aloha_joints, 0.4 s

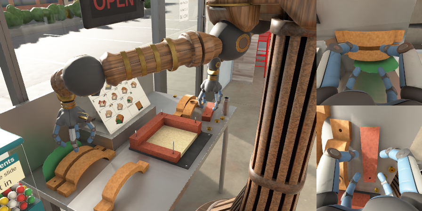R joints 87 89 -138 133 50 -56 -85, 356 -415 69, 5 1 -100, -81 58 -3, 92, tips 0 -55 179, 55 0 178, 0 56 179, -55 0 179. L joints 57 86 -110 91 85 -70 -10, 701 402 159, 0 0 -100, -70 71 0, 92, tips 0 56 179, 56 0 179, 0 -56 179, -56 0 179. Torso joints 452. Base. Camera -125 1025 787, 47 -77 -43, -86 -50 -4
[0.995, 1.501, -1.914, 1.587, 1.486, -1.223, -0.171, 0.47, 0.000, 0.056, 0.179, 0.056, 0.000, 0.179, 0.000, -0.056, 0.179, -0.056, 0.000, 0.179, 1.514, 1.559, -2.407, 2.327, 0.866, -0.976, -1.480, 0.47, 0.000, -0.055, 0.179, 0.055, 0.000, 0.178, 0.000, 0.056, 0.179, -0.055, 0.000, 0.179, 0.452, 0.000, 0.000, 0.000]

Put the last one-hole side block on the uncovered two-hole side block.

[0.995, 1.501, -1.914, 1.587, 1.486, -1.223, -0.171, 0.47, 0.000, 0.056, 0.179, 0.057, 0.001, 0.178, 0.000, -0.055, 0.179, -0.056, 0.000, 0.179, 1.501, 1.502, -2.447, 2.267, 0.818, -0.962, -1.479, 0.47, 0.000, -0.055, 0.179, 0.055, 0.000, 0.179, 0.000, 0.056, 0.179, -0.055, 0.000, 0.179, 0.452, 0.000, 0.000, 0.000]
